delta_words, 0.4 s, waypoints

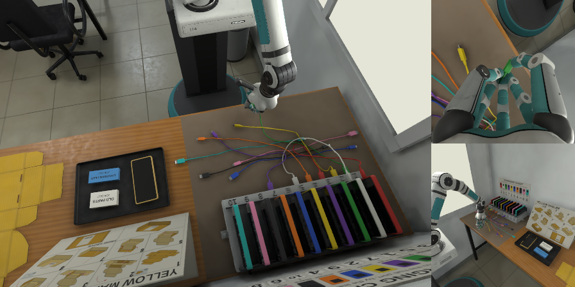R 141 727 456, -10 98 18, 97 6 22, 0, tips 0 -11 146, 35 -12 146, 7 4 150, -3 4 150, -8 -5 151. Base. Camera 1599, -2 92 39, 100 2 0

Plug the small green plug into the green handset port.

R up 3 near 2 tipnear 2 ccw 1 open 2t500507496i490504497m486487490r510487491l518509489
